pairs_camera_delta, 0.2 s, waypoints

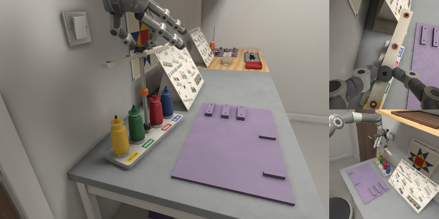R -75 -195 581, 14 54 83, 98 5 -20, 24, tips 0 -23 178, 30 126 156, 0 24 179, -30 126 155. Base. Camera 404, -4 -90 -44

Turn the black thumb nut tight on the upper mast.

position x=+1 y=+1 z=+0 rotation rx=-0.1 ry=-0.1 rz=-0.1 grip=+4 thumb thumb_x=+0 thumb_y=-3 thumb_z=+0 index index_x=+0 index_y=+0 index_z=+1 middle middle_x=+0 middle_y=+3 middle_z=+0 ring ring_x=+0 ring_y=-1 ring_z=+0 | base forward=+0 left=+0 turn_left=-0.1
